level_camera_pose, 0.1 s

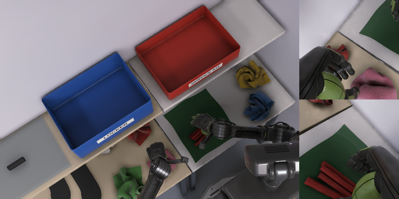R 55 1895 596, 0 100 1, -70 0 71, 66, tips 15 6 125, 21 87 125, 4 88 125, -13 87 122, -28 88 110. L -124 1821 461, 0 100 0, 23 0 -97, 23, tips 15 -28 124, 21 -66 126, 4 -66 125, -12 -66 122, -27 -68 110. Base. Camera 1932, -9 92 37, 100 10 0
R514974399500600501430500571066t500500500i500500500m500500500r500500500l500500500 L469955365500600500523500403023t500500500i500500500m500500500r500500500l500500500 B500500500

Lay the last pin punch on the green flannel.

R514973398500600501432500573069t500499500i500501500r500502500l501502499 L469955365500600500524500403024t500501500i500499500r500499500
